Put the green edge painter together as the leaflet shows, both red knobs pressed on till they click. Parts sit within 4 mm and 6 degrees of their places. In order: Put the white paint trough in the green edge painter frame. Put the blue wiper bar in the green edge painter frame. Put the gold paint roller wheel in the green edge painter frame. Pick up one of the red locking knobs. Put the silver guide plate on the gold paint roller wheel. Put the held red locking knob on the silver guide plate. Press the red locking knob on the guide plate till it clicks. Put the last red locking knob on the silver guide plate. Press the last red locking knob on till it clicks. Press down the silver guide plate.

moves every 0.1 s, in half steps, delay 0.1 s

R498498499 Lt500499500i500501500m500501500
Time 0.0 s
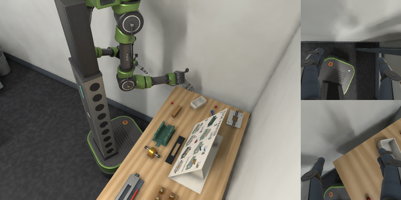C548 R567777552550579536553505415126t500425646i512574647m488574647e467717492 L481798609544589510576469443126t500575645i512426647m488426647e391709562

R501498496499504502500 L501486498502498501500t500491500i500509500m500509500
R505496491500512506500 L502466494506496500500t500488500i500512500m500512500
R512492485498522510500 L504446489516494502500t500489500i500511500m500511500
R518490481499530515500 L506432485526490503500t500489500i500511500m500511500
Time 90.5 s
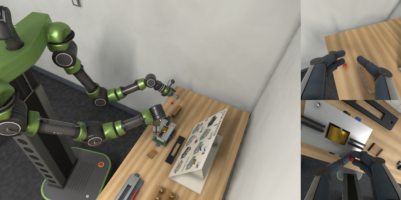C548 R512783450500599489501489401004t500489644i512510646m488509646e430734411 L546776521559570541557500418028t500523646i512478646m488478647e421761500

Rt500513494m500490496
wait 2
R497500497t500507497i500495498m500495498
Rt500499500i500499500m500499500
R497498497t500498500i500501500m500501500
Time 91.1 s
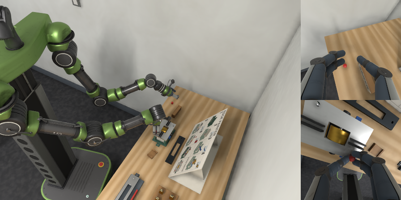C548 R512783450500599489501489401006t500488644i512511646m488510646e430734411 L546776521559570541557500418028t500523646i512478646m488478647e421761500

Rt500498500i500503500m500503500
Rt500497500i500504500m500504500
R498496499t500494500i500507500m500509500
R498478499t500493500i500507500
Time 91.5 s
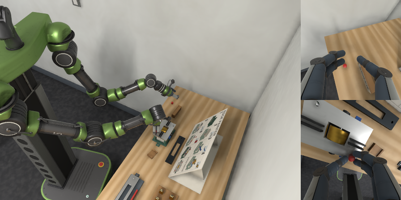C548 R512783450500599489501489401014t500483645i512515646m488515646e430734411 L547776521559570541557500418028t500523646i512478646m488478647e421761500

R497462497503500499500t500496501i500505501
R498464489509500499500
R497478480515500499500
R498492471521500501500
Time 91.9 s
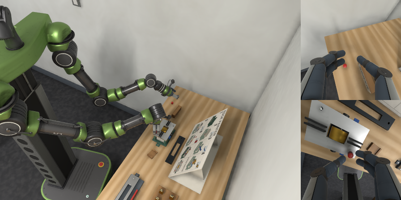C548 R512778448501600493501493400024t500479645i512520647m488520646e430735409 L546776521559570541557500418028t500523646i512478646m488478647e421761500

R498498470523498500500
R498502471523498500500
R496502475519500501500
R497500484513500500500
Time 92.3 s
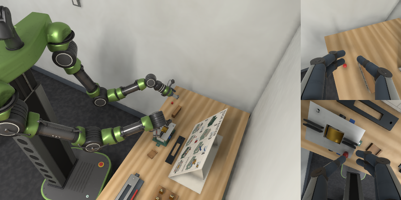C548 R512778444500600506502506400024t500479646i512520647m488520646e428738404 L547776521559570541557500418028t500523646i512478646m488478647e421761500

hold
hold
hold
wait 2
R497502497
